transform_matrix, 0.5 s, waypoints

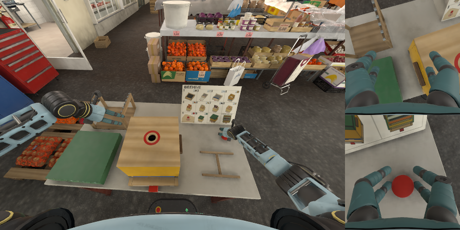R 563 -389 790, 47 -17 -87, -34 -94 0, 41, tips 19 -29 131, 19 28 131, -19 32 131, -19 -32 132. L 492 309 1077, 49 -18 -86, -34 -94 0, 104, tips 19 61 131, 19 -60 131, -19 -60 131, -19 60 131. Base. Head 0 50. Camera 130 1 1521, 64 0 -77, 0 -100 0
right matrix: 0.815 -0.342 0.467 0.563 -0.296 -0.940 -0.172 -0.389 0.498 0.002 -0.867 0.790; gripper: 0.041; thumb: 0.019 -0.029 0.131; index: 0.019 0.028 0.131; middle: -0.019 0.032 0.131; ring: -0.019 -0.032 0.132
left matrix: 0.805 -0.341 0.486 0.492 -0.292 -0.940 -0.175 0.309 0.516 -0.001 -0.856 1.077; gripper: 0.104; thumb: 0.019 0.061 0.131; index: 0.019 -0.060 0.131; middle: -0.019 -0.060 0.131; ring: -0.019 0.060 0.131
base: 0.000 0.000 0.000
head: 0.000 0.873

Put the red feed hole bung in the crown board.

right matrix: 0.820 -0.330 0.468 0.551 -0.285 -0.944 -0.166 -0.382 0.497 0.003 -0.868 0.817; gripper: 0.044; thumb: 0.019 -0.030 0.131; index: 0.019 0.031 0.131; middle: -0.019 0.028 0.131; ring: -0.019 -0.030 0.131
left matrix: 0.805 -0.341 0.485 0.492 -0.292 -0.940 -0.175 0.309 0.516 -0.001 -0.857 1.077; gripper: 0.103; index: 0.019 -0.059 0.131; middle: -0.019 -0.059 0.132
